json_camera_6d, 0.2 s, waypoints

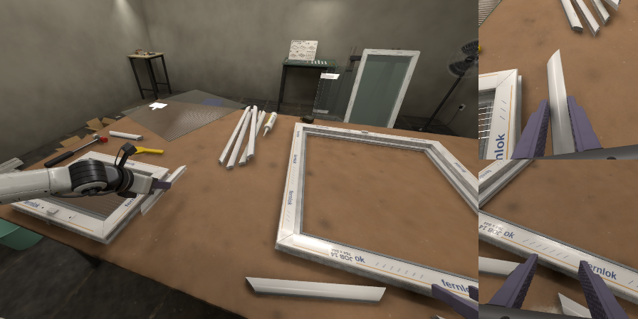R 452 276 373, 3 12 99, 100 3 -4, 64. L -269 87 640, 22 19 96, 95 19 -26, 29. Base. Head 17 38. Camera 573, 0 -79 -61
{"right": {"position": [0.452, 0.276, 0.373], "rotation": [0.029, -0.992, 0.123, 0.999, 0.025, -0.035], "gripper": 0.064}, "left": {"position": [-0.269, 0.087, 0.640], "rotation": [0.232, -0.963, 0.140, 0.948, 0.191, -0.256], "gripper": 0.029}, "base": [0.000, 0.000, 0.000], "head": [0.301, 0.660]}

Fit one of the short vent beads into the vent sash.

{"right": {"position": [0.452, 0.277, 0.373], "rotation": [0.024, -0.992, 0.124, 0.999, 0.020, -0.028], "gripper": 0.064}, "left": {"position": [-0.332, 0.086, 0.648], "rotation": [0.243, -0.965, 0.095, 0.938, 0.209, -0.277], "gripper": 0.000}, "base": [0.000, 0.000, 0.000], "head": [0.293, 0.665]}
